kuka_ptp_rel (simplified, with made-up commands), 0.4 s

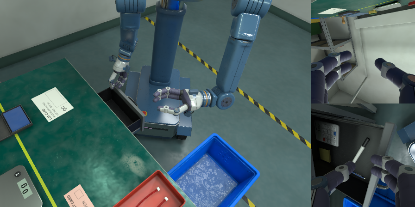R joints 89 -12 121 -156 -54 26, 342 -244 654, 35 -25 -90, -77 47 -43, 26, tips 0 -22 145, 12 21 147, -12 21 147. L joints 95 -3 73 109 -85 98, 619 -27 901, 27 -96 3, 94 27 20, 40, tips 0 29 146, 12 -28 147, -12 -28 147. Torso joints 730. Camera 1067 -60 1461, -62 3 -78, -7 99 9

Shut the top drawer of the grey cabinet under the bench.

R: PTP_REL {A1 -20.62, A2 -3.74, A3 -7.98, A4 4.45, A5 -24.79, A6 1.96}
R: GRIP(26.2)
L: GRIP(40.3)
